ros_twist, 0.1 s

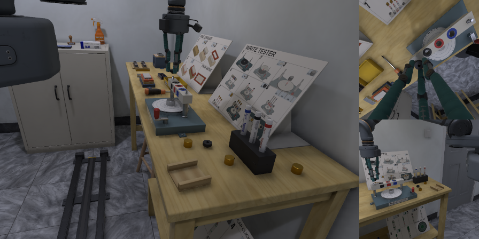R 685 99 162, -1 0 -100, -59 -81 1, 26. Base. Camera -30 -422 348, 76 50 -42, 58 -82 6

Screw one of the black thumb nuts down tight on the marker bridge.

twist: {linear: {x: 0.006, y: 0.026, z: 0.000}, angular: {x: 0.00, y: -0.01, z: 0.05}}
gripper: {position: 0.000}
cmd_vel: {linear: {x: 0.000, y: 0.000}, angular: {z: 0.00}}
